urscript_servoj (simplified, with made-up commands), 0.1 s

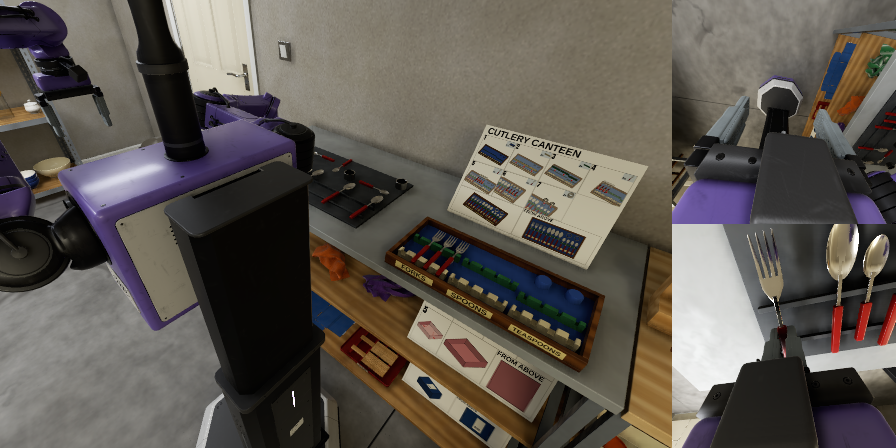R joints 97 -12 -73 84 108 -90 46, 495 -511 912, 0 0 -100, -100 -1 0, 11. L joints 146 2 41 71 8 -101 69, 523 39 1182, 0 0 -100, 0 -100 0, 94. Torso joints 758. Base. Camera -465 210 1486, 52 -60 -60, -74 -67 3
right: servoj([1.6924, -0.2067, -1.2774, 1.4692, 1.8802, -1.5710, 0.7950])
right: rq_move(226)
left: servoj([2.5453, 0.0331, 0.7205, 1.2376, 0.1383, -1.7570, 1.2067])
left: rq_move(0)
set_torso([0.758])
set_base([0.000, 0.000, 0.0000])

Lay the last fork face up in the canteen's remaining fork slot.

right: servoj([1.7463, -0.2410, -1.3077, 1.6486, 1.8849, -1.6020, 0.6672])
right: rq_move(255)
left: servoj([2.5471, 0.0335, 0.7209, 1.2389, 0.1387, -1.7572, 1.2073])
set_base([0.000, 0.000, -0.0002])
